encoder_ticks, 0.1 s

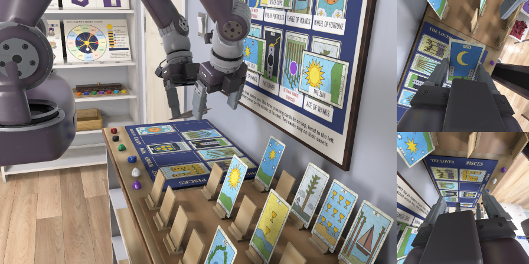R joints -5 22 24 95 39 42 51, 460 -62 215, 3 43 -90, -97 -20 -13, 87. L joints -5 13 46 88 48 37 -112, 437 55 174, 5 -46 -89, -98 -21 5, 70. Torso joints 750. Base. Camera 109 -901 481, 33 88 -34, 94 -34 2
1996,2296,2322,3133,2496,2523,2629,87,1990,2195,2574,3046,2591,2473,778,70,750,0,0,2048

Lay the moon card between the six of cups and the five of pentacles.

2052,2299,2335,3098,2423,2482,2421,80,1982,2233,2533,3091,2521,2400,1030,68,750,0,0,2048
